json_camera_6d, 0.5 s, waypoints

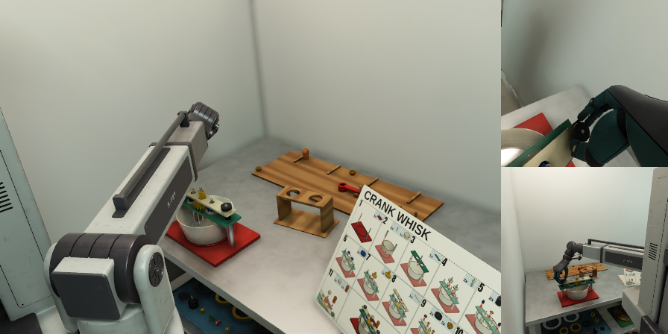R -209 41 1453, 12 88 47, -90 -10 42, 30, tips 15 25 122, 24 70 123, 7 69 123, -9 32 78, -18 32 70. Base. Camera 1701, -11 -88 -47
{"arm": {"position": [-0.209, 0.041, 1.453], "rotation": [-0.420, 0.472, -0.775, -0.900, -0.104, 0.424], "gripper": 0.030, "thumb": [0.015, 0.025, 0.122], "index": [0.024, 0.070, 0.123], "middle": [0.007, 0.069, 0.123], "ring": [-0.009, 0.032, 0.078], "little": [-0.018, 0.032, 0.070]}, "base": [0.000, 0.000, 0.000]}

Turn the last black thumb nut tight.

{"arm": {"position": [-0.209, 0.040, 1.453], "rotation": [-0.429, 0.465, -0.774, -0.896, -0.110, 0.431], "gripper": 0.021, "thumb": [0.015, 0.030, 0.122], "index": [0.024, 0.067, 0.123], "middle": [0.007, 0.064, 0.123], "ring": [-0.009, 0.031, 0.078], "little": [-0.018, 0.033, 0.070]}, "base": [0.000, 0.000, 0.000]}
